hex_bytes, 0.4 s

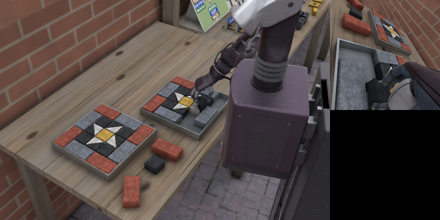R 146 939 1148, -1 100 2, -98 0 -21, 28, tips 13 18 105, 19 58 105, 5 58 105, -9 35 47, -18 35 43. Base. Camera 1002, 0 65 76, 100 0 0

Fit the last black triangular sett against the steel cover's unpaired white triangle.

8038048A4800800800D847F28037FF8008008008008008007FC8107FE800800800800800800
